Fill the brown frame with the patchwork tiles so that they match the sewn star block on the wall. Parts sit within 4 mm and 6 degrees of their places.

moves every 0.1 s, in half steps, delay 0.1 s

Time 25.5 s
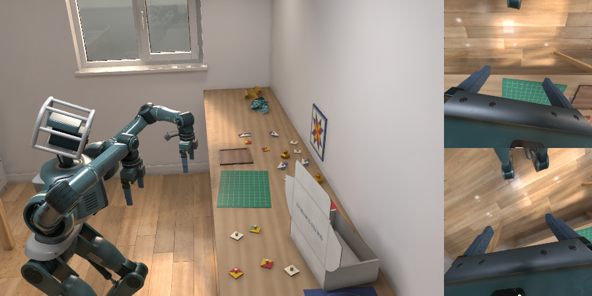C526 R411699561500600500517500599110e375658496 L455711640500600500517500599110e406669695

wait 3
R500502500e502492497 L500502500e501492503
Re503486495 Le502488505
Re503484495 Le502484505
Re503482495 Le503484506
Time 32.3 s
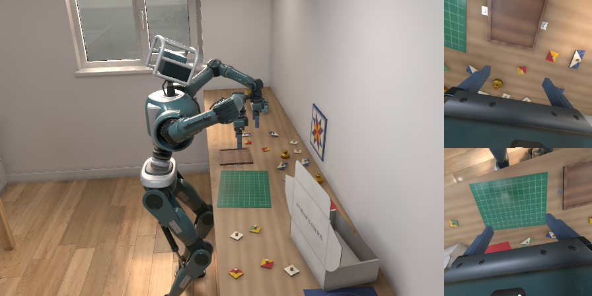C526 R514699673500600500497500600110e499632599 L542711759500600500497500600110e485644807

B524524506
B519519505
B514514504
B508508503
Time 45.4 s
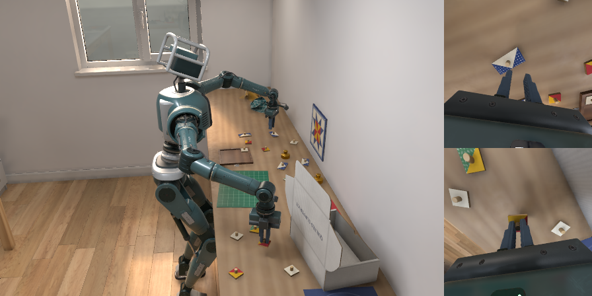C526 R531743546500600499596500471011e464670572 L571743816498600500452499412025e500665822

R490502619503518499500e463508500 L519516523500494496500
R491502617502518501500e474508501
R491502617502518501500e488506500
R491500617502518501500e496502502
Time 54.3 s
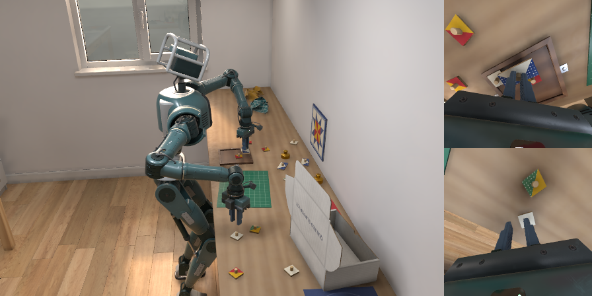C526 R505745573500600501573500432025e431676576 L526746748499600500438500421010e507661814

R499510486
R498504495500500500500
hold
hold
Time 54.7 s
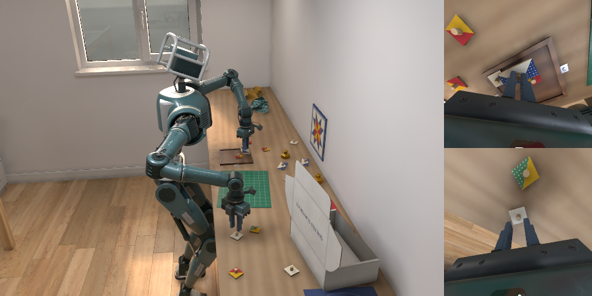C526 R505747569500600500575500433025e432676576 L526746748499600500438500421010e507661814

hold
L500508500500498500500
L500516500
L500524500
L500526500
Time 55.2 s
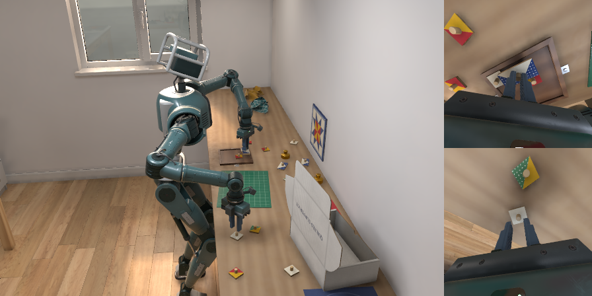C526 R505747569500600500575500433025e432676576 L526747748499600500439500421010e507662814

L500522500e506504494
L500518500
L500512500
L500508500500498500500
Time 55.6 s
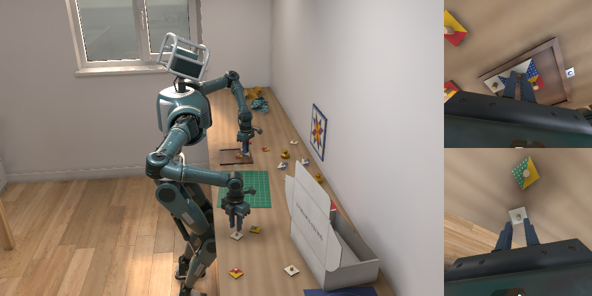C526 R505747569500600500575500433025e432676576 L526752748500600500439500421010e508663813

L502506501
L502504504
hold
hold
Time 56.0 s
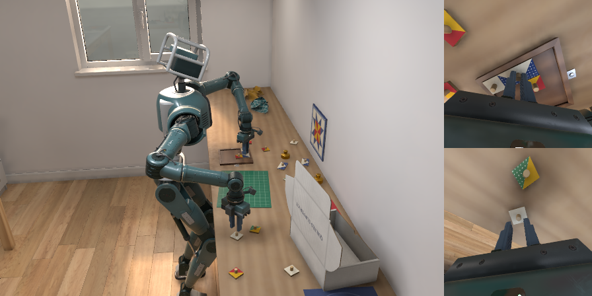C526 R505747569500600500575500433025e432676576 L526753748499600500440499420010e509664813

hold
R503508502 L502500501500500500514
R505516503
R505526503
R503532502 L500498500
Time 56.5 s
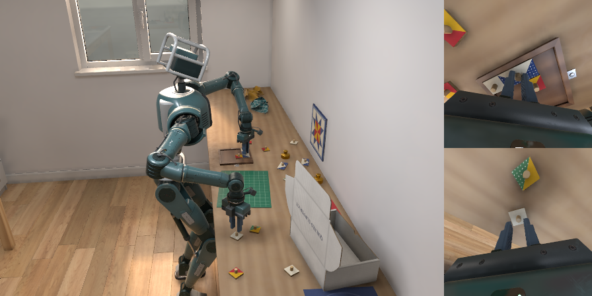C526 R505748569500600500575500433025e433676575 L526753748499600500440499420019e508664813

R502530501 L500490500
R500522500500500500476 L502476501
R500512500 L505458503501498498500
L515446506499490497500
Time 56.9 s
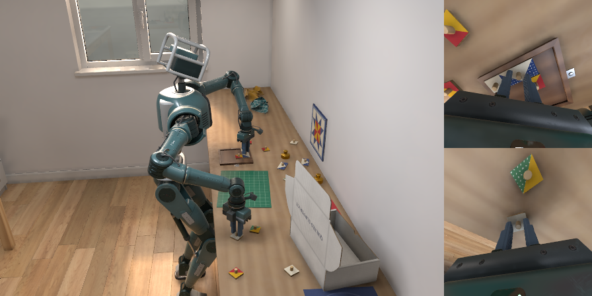C526 R506754569500600500575500433019e435675575 L526751748499600500440499420024e508663813

L545458519497472494500
L578480533494456490500
L596496541495446485500e488500514
L603500545494440483500e494504506
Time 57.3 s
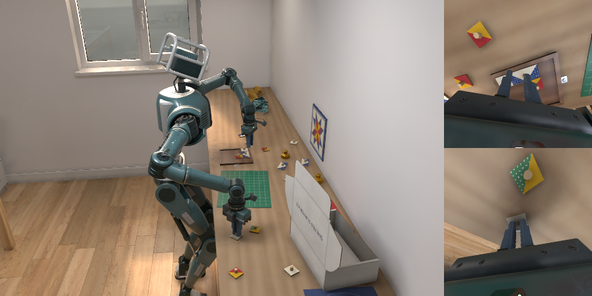C526 R506755569500600500575500433010e435675575 L535743752504600498455500411024e504660817

R500490500 L603500545496440482500e499502502
R500474500 L604502548498440483500e509508492
R495452504498502499500e478506506 L606500549501438482500e515504486
R489440512497504501500e474508508 L604500548501440482500
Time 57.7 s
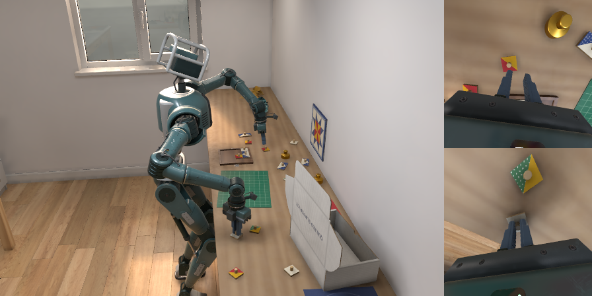C526 R506752569500600500575500433010e434675575 L556743762517599500496500400024e504661817

R472454537494514506500 L603500549504440481500
R462478563491526511500 L603498549505440482500
R475494589487532515500 L602502551509440484500
R496498604488532516500e551492483 L599504552511440485500
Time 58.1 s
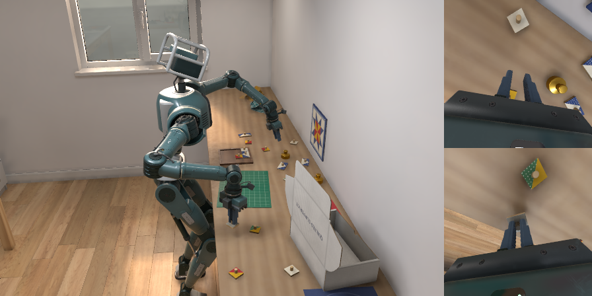C526 R501743576496600496568500426010e429676576 L578743772526596511539500408024e510663811

R515500612491528516500e586494478 L588508548510448487500
R518500614493526512500e603488480 L574510540509458489500
R519500617494524510500e616482486 L549512528507472492500
R517500616495524509500 L526514515505486496500
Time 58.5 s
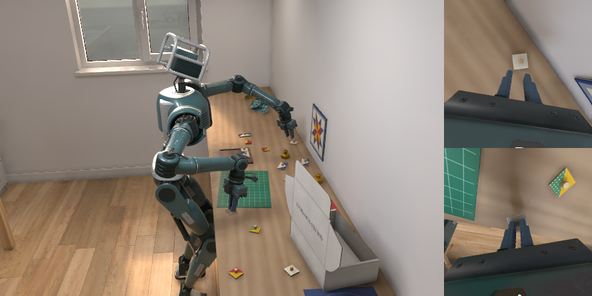C526 R502743599484598490551500414010e445673573 L596744782528592527570500429024e518667799

R517500616498522508500 L512508507
R517500616499518506500 L503504502
R519500617500516504500e633484529 L500500500500500500500
R516500617500516504500e631482545 Le503498499
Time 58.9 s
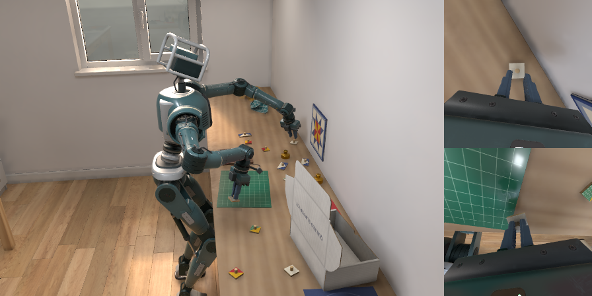C526 R506743623477597490538500408010e471670574 L600746784527591530575500433024e520670795

R515500619501516503500
R513500618499514502500
R511498619500514500500
R507500617501514498500
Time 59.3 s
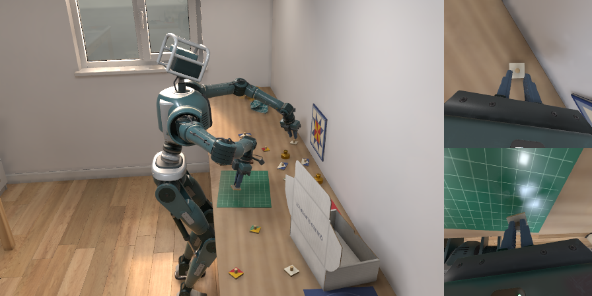C526 R509743647474596491529499404010e498668585 L600746784527591531575500434024e520669795

R504500618504512498500e587502586
R502500618504512498500e581502597
R499500619502512497500
R495500619501512494500
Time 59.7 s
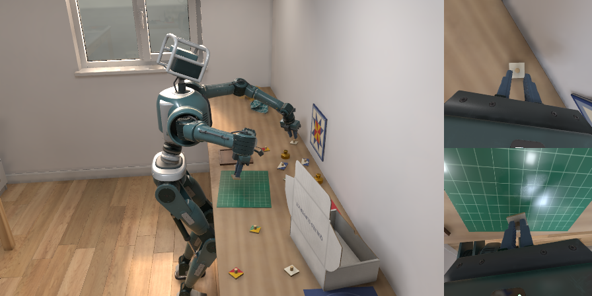C526 R510743671474596494520500402010e517668603 L599746784527591530575500434024e520670795

R489500616502512492500
R484500617502512492500
R478500616503512490500
R472500613502512488500e526498616
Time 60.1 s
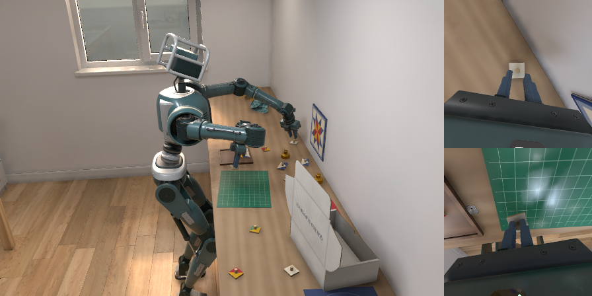C526 R508743696478598497512499401010e529671626 L599746784527591530575500434024e520669795

R466500609503514486500
R460500606503512483500
R461502597502508480500
R470506582501504478500
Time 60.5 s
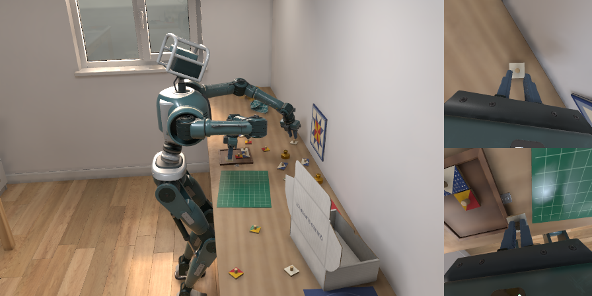C526 R501743719488599499503500400010e533671651 L599746784527591530575500434024e520669795

R481516554501502482500
R492522526
R499516506502500497500
R500506500501500498500
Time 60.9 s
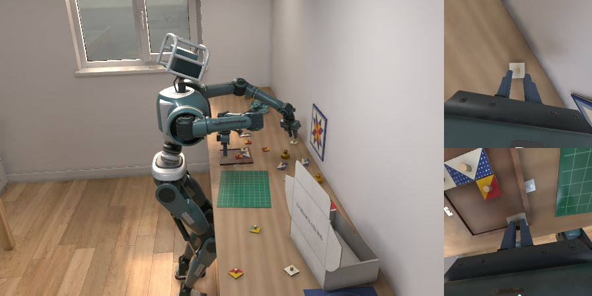C526 R497746731500600500501500400010e531671667 L599746784527591530575500434024e520669795

hold
hold
hold
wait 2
R502506501
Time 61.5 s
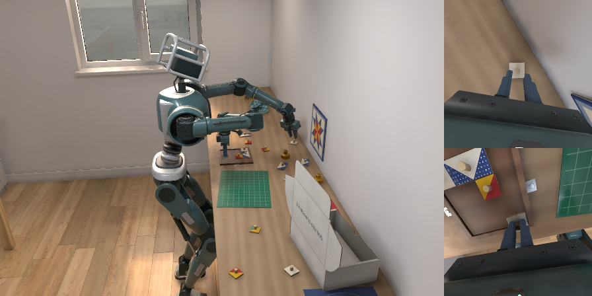C526 R497747731500600500501500400010e530671667 L599746784527591530575500434024e520669795

R504514500
R504522500500502500500
R503524499
R500520500
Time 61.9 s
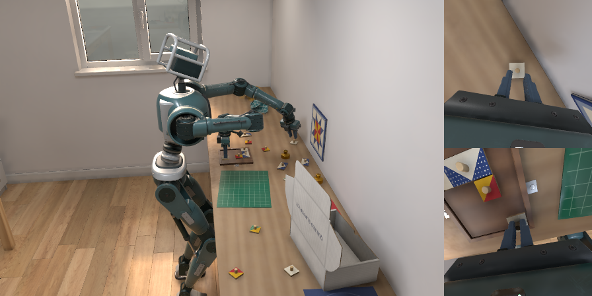C526 R497749731500600500500500400010e530673667 L599746784527591530575500434024e520669795

R500516500
R500512500
R498508499
R497504498
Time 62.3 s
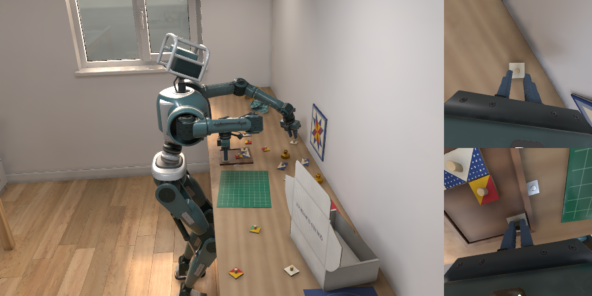C526 R498753731500600500500500400010e530675668 L599746784527591530575500434024e520669795

R496502495
R496502495
hold
hold
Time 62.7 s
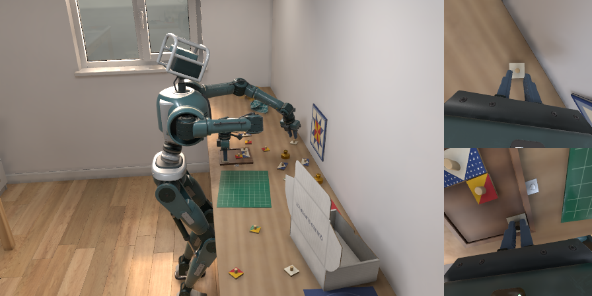C526 R497753731501600500500500400010e530675668 L599746784527591530575500434024e520669795

R499502497499500502515 L501508503
L504516505
R498502499500500500500 L507528508
R500498500 L507534511
